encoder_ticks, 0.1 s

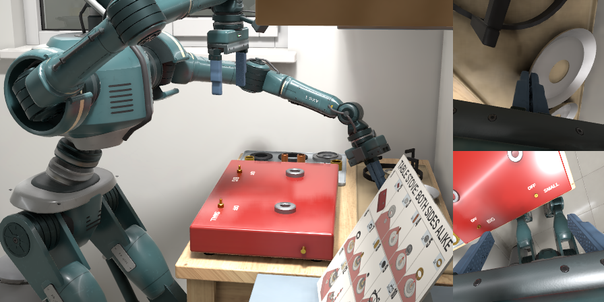R joints 122 11 -87 94 -58 96 -94, 351 26 350, 0 0 -100, 0 -100 0, 110. L joints 70 61 -86 63 -83 44 -109, 596 469 26, 48 -13 -86, 83 -24 50, 2. Torso joints 327. Base. Camera 986 -1323 602, -42 87 -26, 90 43 -1
3432,2174,1059,3117,1386,3143,974,110,2839,2740,1068,2770,1098,2548,813,2,327,0,0,2048

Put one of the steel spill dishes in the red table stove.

3433,2173,1059,3116,1386,3143,974,110,2833,2758,1076,2792,1104,2526,811,0,327,0,0,2048
